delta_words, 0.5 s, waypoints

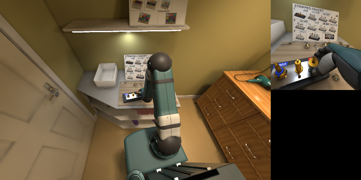R 31 751 546, -48 84 25, 43 -2 90, 30, tips 15 24 125, 24 70 126, 6 69 125. Base. Head -12 52. Camera 821, 0 78 62, 100 0 0

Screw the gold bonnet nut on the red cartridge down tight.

R left 3 up 1 tipnear 3 ccw 43 tipright 39 open 10t500495500i500505500m500505500 B500500500
